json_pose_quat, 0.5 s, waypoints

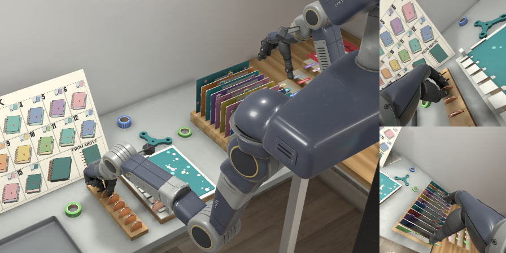R 482 -220 1127, 0 0 -100, 100 0 0, 96, tips 15 -12 123, 21 106 124, 4 106 125, -13 107 122, -28 104 102. L 584 276 839, 0 0 -100, -100 1 0, 3, tips 15 -37 125, 24 -54 126, 7 -55 126, -10 -40 66, -21 -39 59. Base. Camera -526 851 2049, 62 -48 -62, -59 -81 3
{"right": {"position": [0.482, -0.220, 1.127], "rotation": [0.001, -0.707, -0.707, 0.001], "gripper": 0.096, "thumb": [0.015, -0.012, 0.123], "index": [0.021, 0.106, 0.124], "middle": [0.004, 0.106, 0.125], "ring": [-0.013, 0.107, 0.122], "little": [-0.028, 0.104, 0.102]}, "left": {"position": [0.584, 0.276, 0.839], "rotation": [0.001, -0.705, 0.710, 0.001], "gripper": 0.003, "thumb": [0.015, -0.037, 0.125], "index": [0.024, -0.054, 0.126], "middle": [0.007, -0.055, 0.126], "ring": [-0.010, -0.040, 0.066], "little": [-0.021, -0.039, 0.059]}, "base": [0.000, 0.000, 0.000]}

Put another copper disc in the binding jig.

{"right": {"position": [0.482, -0.219, 1.127]}, "left": {"position": [0.577, 0.271, 0.874], "gripper": 0.000, "thumb": [0.017, -0.057, 0.118], "index": [0.022, -0.048, 0.123], "middle": [0.006, -0.047, 0.121], "ring": [-0.010, -0.040, 0.061], "little": [-0.020, -0.040, 0.055]}}
